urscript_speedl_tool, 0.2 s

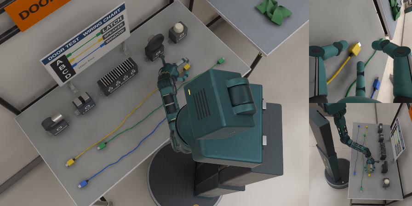R 135 1400 689, 65 50 57, 76 -44 -48, 55, tips 0 -37 152, 30 18 153, -30 17 153. Base. Camera 1445, -1 94 33, 100 1 0

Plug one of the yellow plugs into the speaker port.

speedl(in_tool([-0.027, 0.000, 0.080, -0.03, -0.02, 0.02]), a=5)
rq_move(176)
set_thumb([0.000, 0.011, 0.000])
set_index([-0.013, -0.008, 0.000])
set_middle([0.013, -0.008, 0.000])
set_base([0.000, 0.000, 0.00])
